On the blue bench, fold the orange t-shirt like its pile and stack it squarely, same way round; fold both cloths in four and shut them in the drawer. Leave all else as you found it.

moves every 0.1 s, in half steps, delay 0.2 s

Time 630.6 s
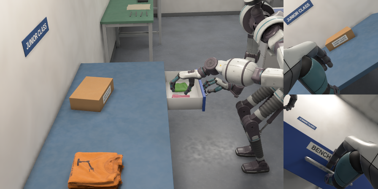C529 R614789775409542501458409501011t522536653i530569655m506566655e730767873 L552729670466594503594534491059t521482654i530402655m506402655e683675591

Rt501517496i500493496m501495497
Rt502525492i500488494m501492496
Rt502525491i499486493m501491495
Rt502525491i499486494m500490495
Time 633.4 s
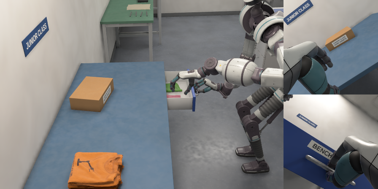C529 R592790775409541501459409500000t521542652i529557651m507556651e717773868 L552729670466594503594534491059t521482654i530402655m506402655e683675591

R456490498
R454490498
R456490498
R456490498
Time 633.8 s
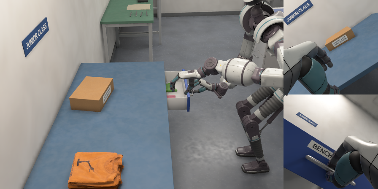C529 R582790775409541501459409500000t521542652i529557651m507556651e710774867 L552729670466594503594534491059t521482654i530402655m506402655e683675591

R456490498
R454488498
R454488498
R456488498
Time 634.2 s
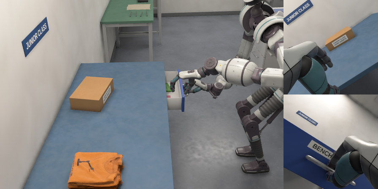C529 R574790776409541501459409500000t521542652i529557651m507556651e706775865 L552729670466594503594534491059t521482654i530402655m506402655e683675591

R456488496
R456488496
R456488496
R454488496e464502490
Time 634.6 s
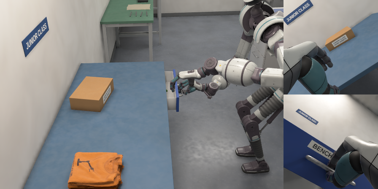C529 R563790776409542501458409500000t521542652i529557651m507556651e698776862 L552729670466594503594534491059t521482654i530402655m506402655e683675591

R456488496
R460488496
R466488496
R474488496
